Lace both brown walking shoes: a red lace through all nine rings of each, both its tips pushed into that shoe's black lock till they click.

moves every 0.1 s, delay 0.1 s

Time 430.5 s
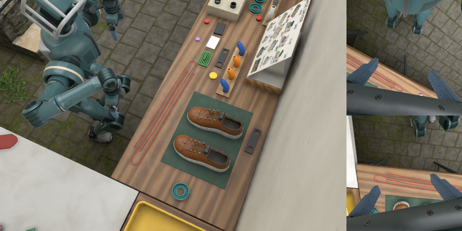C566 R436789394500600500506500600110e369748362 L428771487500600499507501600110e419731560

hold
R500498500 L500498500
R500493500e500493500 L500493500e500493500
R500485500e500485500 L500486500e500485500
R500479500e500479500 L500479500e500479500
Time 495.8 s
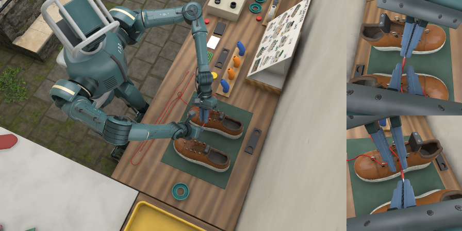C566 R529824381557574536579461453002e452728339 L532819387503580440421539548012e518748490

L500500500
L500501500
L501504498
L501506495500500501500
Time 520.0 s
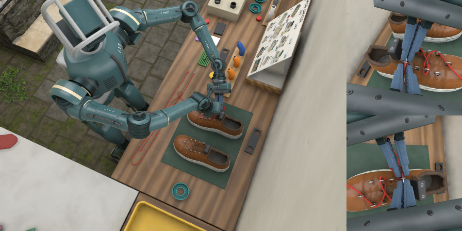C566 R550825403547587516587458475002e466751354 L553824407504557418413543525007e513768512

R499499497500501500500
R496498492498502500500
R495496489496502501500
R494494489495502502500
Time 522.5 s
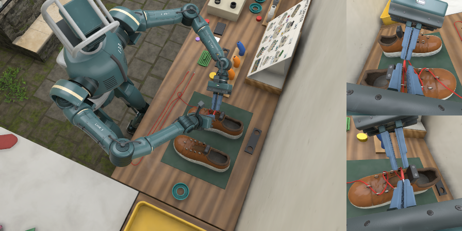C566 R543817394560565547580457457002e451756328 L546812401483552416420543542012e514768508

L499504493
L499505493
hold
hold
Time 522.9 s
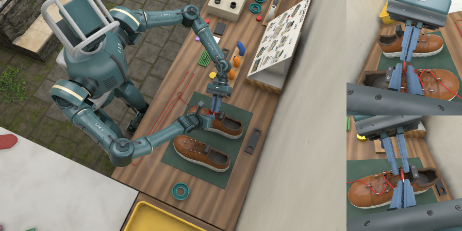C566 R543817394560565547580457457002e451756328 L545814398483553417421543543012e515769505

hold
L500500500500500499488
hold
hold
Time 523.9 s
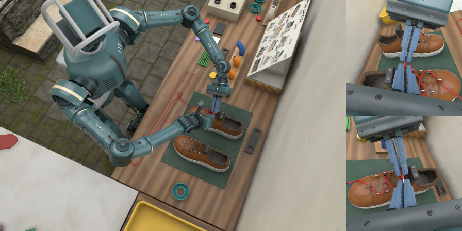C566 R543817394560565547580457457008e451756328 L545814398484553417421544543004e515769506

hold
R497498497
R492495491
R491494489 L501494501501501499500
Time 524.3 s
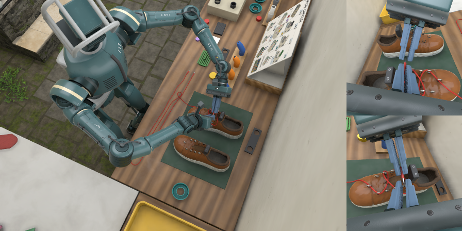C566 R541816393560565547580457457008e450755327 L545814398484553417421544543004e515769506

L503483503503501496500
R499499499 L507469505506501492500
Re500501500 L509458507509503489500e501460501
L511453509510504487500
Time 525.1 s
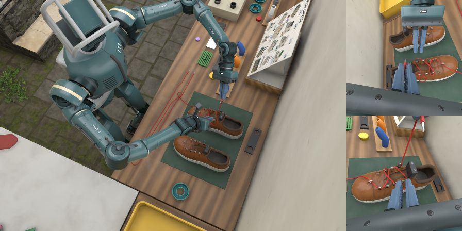C566 R540815391560565547580457457008e448755325 L554787405498571430442556559004e514747507

L521487520504504485500
L522488522504505485500
L523489523505505485500
L523489524506504484500e495490508
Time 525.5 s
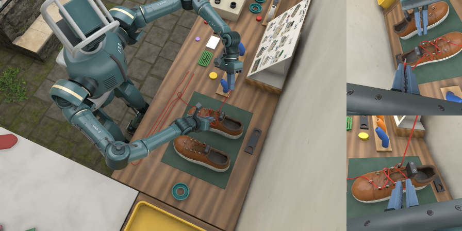C566 R540815391560565547580457457008e448755325 L563782415510575434460564566004e513744511

L523489523506504484500
L523489523507504485500
L524489524508505485500
L524490524509505485500
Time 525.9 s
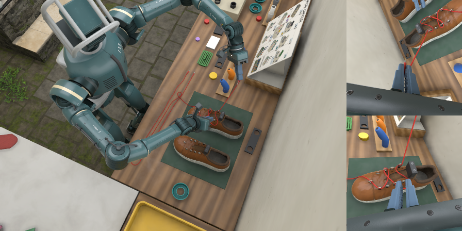C566 R540815391560565547580457457008e448755325 L573777425524577441480563575004e511741514

L523489523509505485500
L519488519508504487500
L513485513506502491500
L507478507504501495500
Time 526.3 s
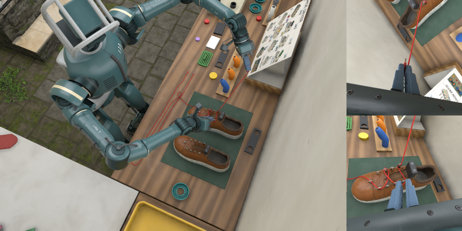C566 R540815391560565547580457457008e448755325 L582771433536578449496556583004e510739515

L503468503501500497500
L500474500501500498500
L498493499503501498500
L498517498505502497500e500498499
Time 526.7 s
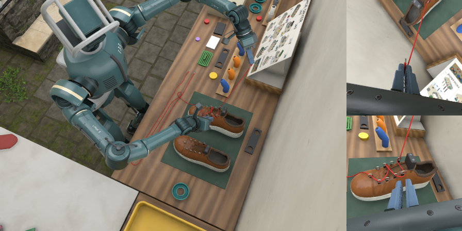C566 R540815391560565547580457457008e448755325 L581763433537578451498554584004e509736513

L497535497508503496500
L495546496511504496500
L493554494512504496500
R500500499 L492551492512505496500
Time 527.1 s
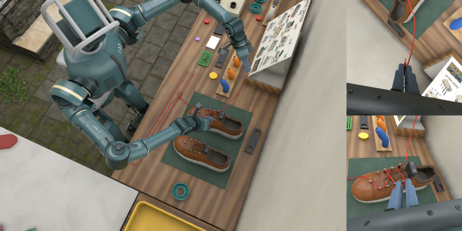C566 R540815391560565547580457457008e448755325 L580782432540583461506541591004e511738512

R500499498501500500500 L489542489513506496500
R499497492503500500500 L483529481515506497500
R498493481506499500500 L476518469516507497500e507488464
R498489472509499500500 L471510460516507498500
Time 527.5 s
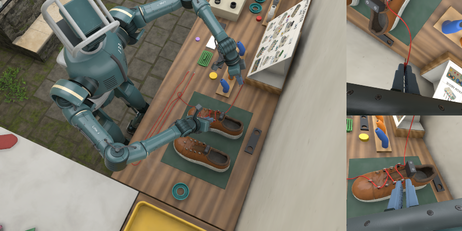C566 R540813385559562551580460455008e445758322 L571796421542588477518517597004e514738502

R497488468511499501500 L470506457515506499500
R497490471511498501500 L472507460512505500500
R498492477510498501500 L476509464508504500500
R500495484508499501500 L482511470504503500500
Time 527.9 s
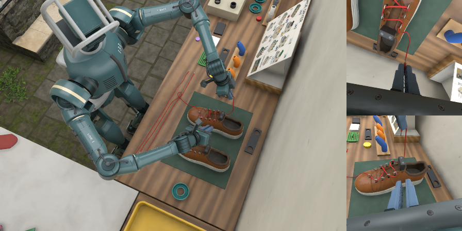C566 R539810375557555561582468452008e437768317 L561799406541590488524502597004e515735483

R501498490505499501500 L488513478
R503501495503499501500 L493515485
R504502498502499501500 L496516490
R503501499 L498513495500500500500
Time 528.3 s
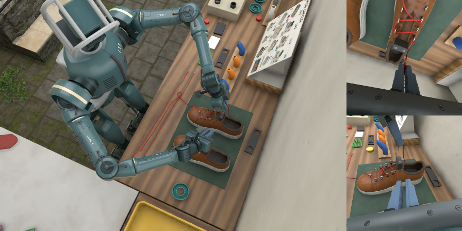C566 R540809372555552565583472451008e437772317 L557806398540591489525501597004e515738475

R502501500 L499506498
hold
hold
hold
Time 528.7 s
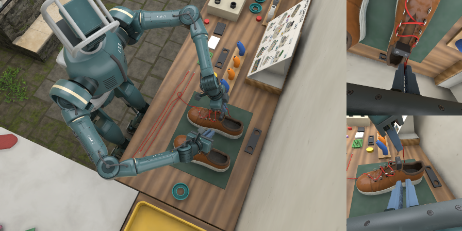C566 R540810372555553565583472451008e437772318 L557807398541591489525501597004e515738474

hold
hold
hold
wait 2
L500503500500500498500
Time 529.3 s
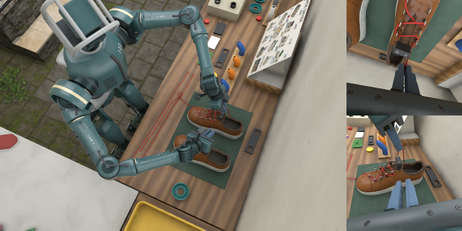C566 R540810372555553565583472451008e437772318 L557807398541591489525501597004e515738474

L499505500499500497500
L499506499499500497500
L500506500499500498500
L499506500
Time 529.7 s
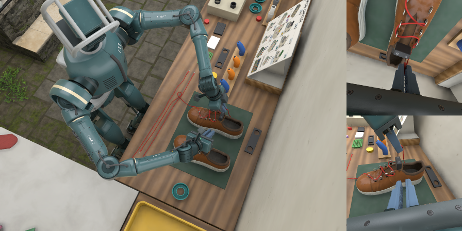C566 R540810372555553565583472451008e437772318 L556809398544589488525501597004e515739475

L500504500
L500504500
L500504500
Le499498498
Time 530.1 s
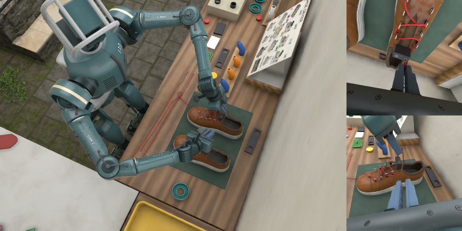C566 R540810372555553564583472451008e437772318 L556811398545589487525501597004e515740475

hold
hold
hold
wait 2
L500504500
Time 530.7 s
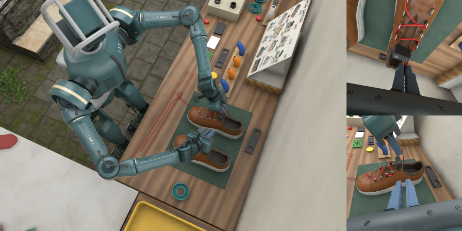C566 R540810372555553565583472451008e437772318 L556811398545589487525501597004e515739474

L500507500
L500509500
L500508500
L500510500
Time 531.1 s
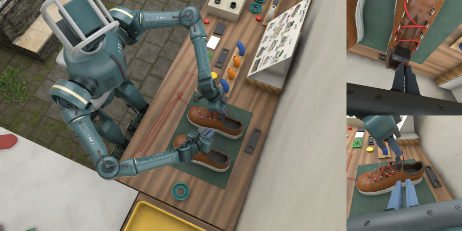C566 R540809372556553564583472451008e437772318 L556812398545588487525501597004e515739474

L500512500
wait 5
R501501499
hold
hold
hold
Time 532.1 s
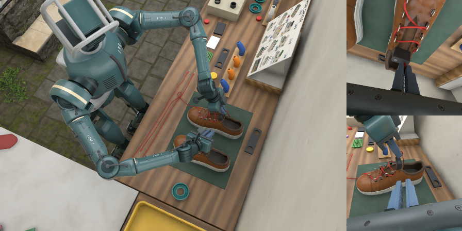C566 R540810372556553564583472451008e437772318 L556813398545588487525501597004e515740474

L500505500
L500503500
R501501500 L500501500
L500499500
L500498500
hold
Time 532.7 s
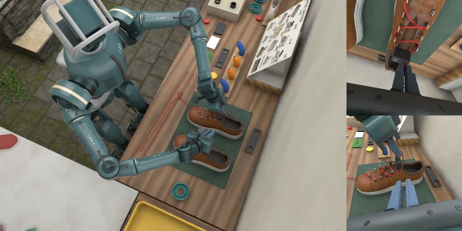C566 R540810372555553564583472451008e437772318 L556813398544589487525501597004e515740474

hold
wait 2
R499499501
hold
hold
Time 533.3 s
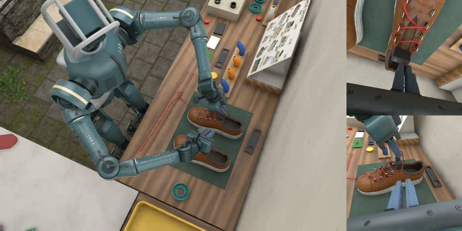C566 R540810372555553565583472451008e437772318 L556813398544589487525501597004e515740474

hold
hold
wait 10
L500499500500500500510
L500499500500500500506
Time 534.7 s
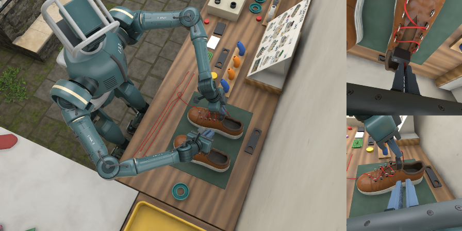C566 R540810372555553565583472451008e437772318 L556813398544589487525501597004e515740474

hold
hold
R500500500500500500505 L499501501
L494499502
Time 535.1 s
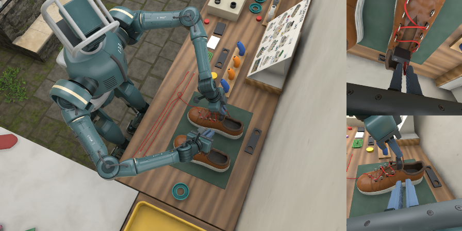C566 R540810372555553565583472451009e437772318 L556813398544589487525501597010e515740474

R499500499 L489495503
R497496495 L482489504
R493492491 L477485505500500500503
R488493490 L480487507500499500500
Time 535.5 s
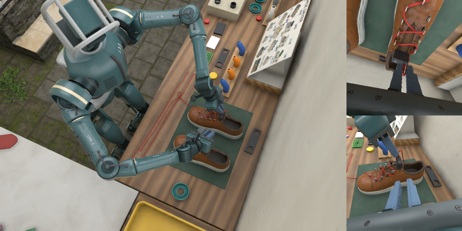C566 R539809371555553564583472451013e436771316 L551810399544589487525501597010e515736477

R484496490500500501500 L486493508499498500500
R481499491498501503500 L490498509497497502500
R478500492496501504500 L492500510495496503500
R473501493495500505500e482485489 L493500512492493504500
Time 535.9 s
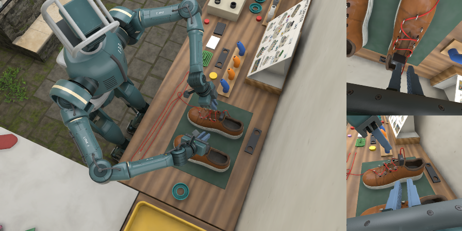C566 R532807367555555563583473451013e429768312 L544807403543589486522505597013e514734483

R469502493494500506500e480483489 L493501513490491505500
R467503494493500508500e480481490 L494501514489490506500
R465503494492501509500e482482492 L495501515488489507500
R465503495492501509500e482483492 L496501515488488508500
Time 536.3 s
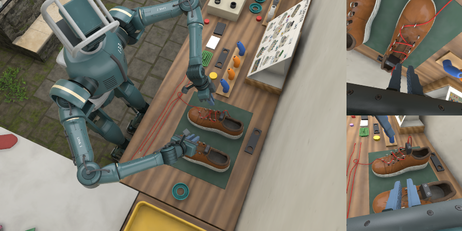C566 R518808364549566557585477453013e420760307 L542807409539589478508521598013e515736494

R466503495492501509500e484484495 L496501514488488508500
R467504496491501509500 L496501514488489508500
R468504496491501509500 L496501514488489509500
R468504497492500509500 L497501514489488510500
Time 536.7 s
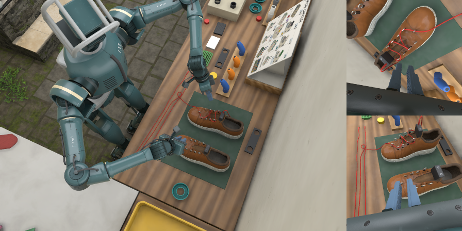C566 R502809361540580545587483454013e412754305 L540807416532589467485540591013e513739506

R468504497492501509500 L497501513489488510500
R468504497491501509500 L497502513489488510500e493507523
R469504497491501509500 L497502513490489510500
R469505497491501509500 L497501512490489511500
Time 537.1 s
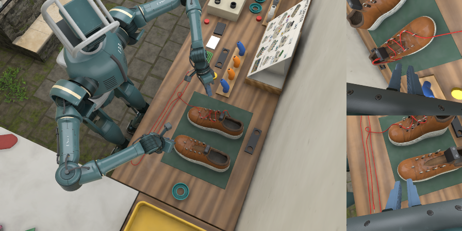C566 R490811360531588535588488455013e407751304 L539808421526587458465549580013e510743517

R469506497491501509500 L498501512490489512500
R469506498491501509500 L498502512490489512500
R469506498491501509500 L498502512491489512500
R470506498491501509500e498492501 L497501511491489512500
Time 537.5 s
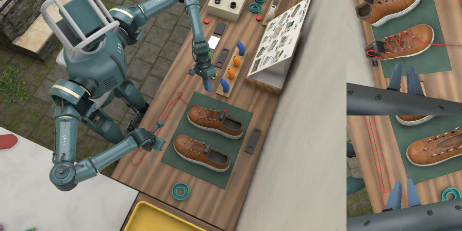C566 R476813359519595523589493454013e404749304 L538808426519584449445552565013e506747525

R470507498491502509500 L498501511491489513500
R471508499492502508500 L498502511492490513500
R472510499492501508500 L498501510493491512500
R474511498493501507500 L498501509494492511500
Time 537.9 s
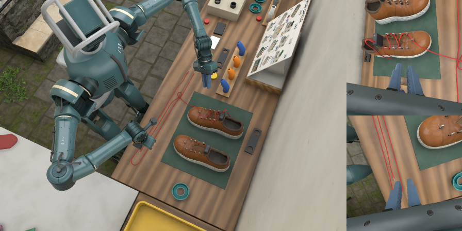C566 R462817358507599508588498453013e403747304 L537809431511580441424545547013e502751532

R478511499494501506500 L499501508495493510500
R483511499495500504500 L499501506497495507500
R487513500497500503500 L499500503498497504500
R492516500
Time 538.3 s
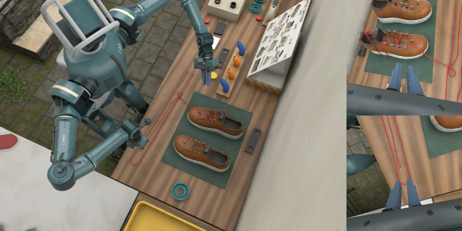C566 R454822358500600501588500452013e404749304 L536809434507577437416539538013e500753535

R495520499499500501500 L500500500499500501500
R496526499
R497533500500500500500e507511500
R498537500e508512500
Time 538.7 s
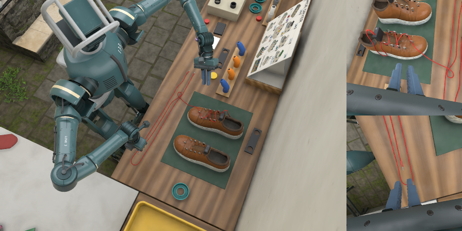C566 R452833357499600500588501452013e406753304 L536809434506577436416538538013e500753535

R499537500e509514500
R499525500
hold
hold
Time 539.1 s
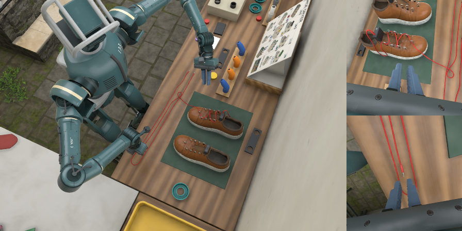C566 R452844357499600501588501452013e409757304 L536809434506577436416538538013e500753535

hold
hold
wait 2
R501500500
hold
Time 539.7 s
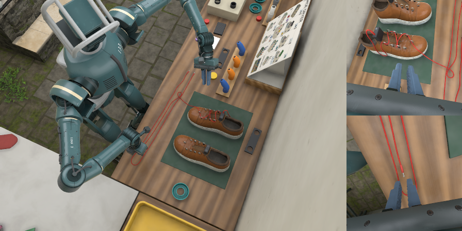C566 R452843357500600501588501452013e408757304 L536809434506577436416538538013e500753535

hold
hold
R501506500500499500500
R502512500
R502514500500499500500
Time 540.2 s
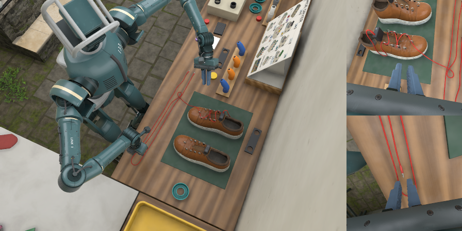C566 R452845357500600501588501453013e410758304 L536809434506577436416538538013e500753535

R501512500
R500510500
R500509500
R500507500
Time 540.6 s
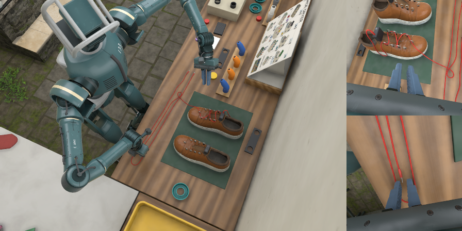C566 R453850357500600501588501453013e411761305 L536809434506577436416538538013e500753535

R500506500
R500504500
hold
hold
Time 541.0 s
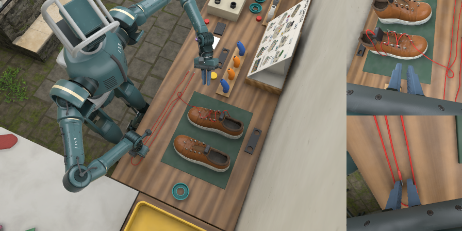C566 R453852357500600501588501453013e412762305 L536809434506577436416538538013e500753535

R500500500500500500487
hold
hold
hold
hold
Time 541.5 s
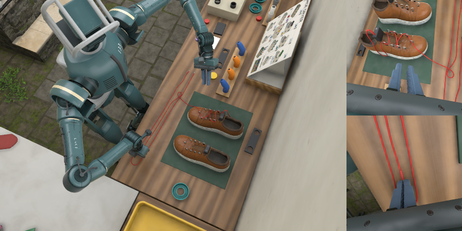C566 R453852357500600501588501453002e412762305 L536809434506577436416538538013e500753535

hold
R502489501
R504478502 L500500501
R501470501499500499500e493484498 L500500502e499499501
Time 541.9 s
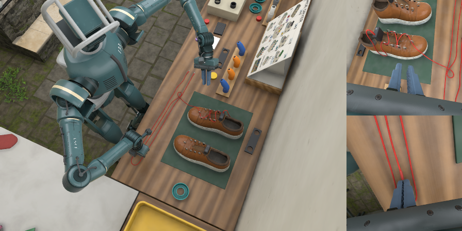C566 R454848358500600501588500453002e411760305 L536809434506577436416538538013e500753535

R495466497e483483497 L501500505e498496502
R484462490498500498500e465484495 L502498510501500501500e496499505
R476459485498499498500 L503497516e492502509
R472457481502498502500 L503497521
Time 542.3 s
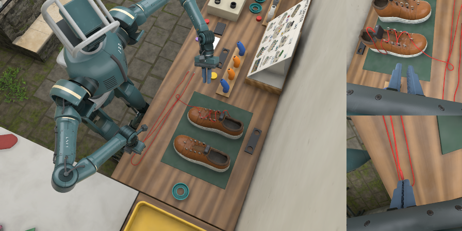C566 R448831354503600498589496454002e397753303 L537808438505577437416537538013e498753537

R470457480507497506500 L504497523500500501500
R470457480511496504500 L505497524501500502500
R472457482512496499500 L505497524
R478455486511495493500 L504496523501500501500
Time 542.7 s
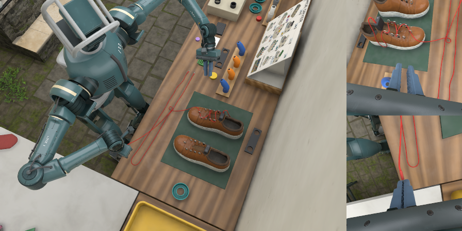C566 R436813346500599512591505458002e368757307 L539807448504578437415536539013e492754543

R485452490508495489500 L504496523
R494449494503496486500 L505497521501500502500
R502448498499497485500e493509506 L504498517
R509448500495499485500e505502497 L504498515
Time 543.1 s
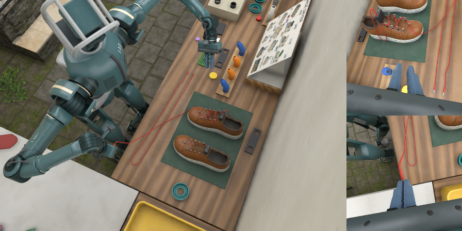C566 R433788343521596517592486464002e355765314 L541806458503579438414534539013e488755546

R514449500492500484500 L503498514
R516452501491501484500 L502498513501500501500
R516455501491502483500 L502499511
R517459500491503483500 L502499509
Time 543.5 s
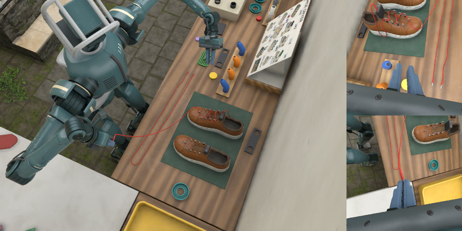C566 R439771343541591505586463466002e360761311 L542805463502579439414533539013e486756548

R518461501491503483500 L502499509
R519462501491503483500 L502499509500499501500
R519462502492502482500 L502499509
R519463502492502482500 L502499509
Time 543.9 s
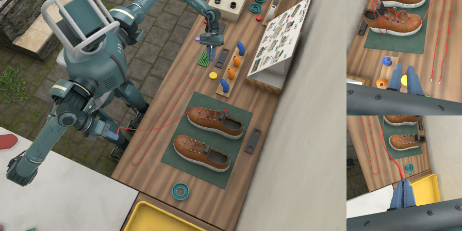C566 R447754344563577492572438469002e364754309 L543804467502579439413532538013e484757549

R520463502493502482500 L501498509
R524460503495501485500 L502498510501500501500
R528457503496499488500e518471498 L503498512
R529459504497498492500 L503499513
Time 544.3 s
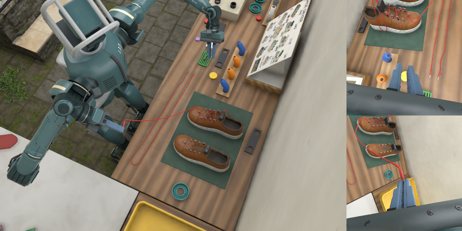C566 R457737345578561486556422474002e371745308 L544804471501580440413531539013e483757550

R528462506498498495500 L502498514500500501500
R528466510500497497500 L502498515
R528468515501496499500 L504498516501500501500
R529470524501496500500e529465509 L504498516
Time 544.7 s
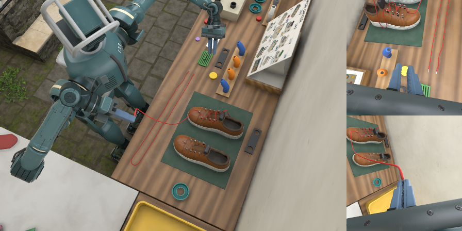C566 R469722349581557489554419477002e382731309 L545803478500580440413530539013e481757551

R530471532502495500500e531463513 L504497517501500501500
R531473538504495500500e533465516 L503497517
R531475541505494500500e534469518 L503498516500500501500
R530479543505494499500e533473520 L503498515
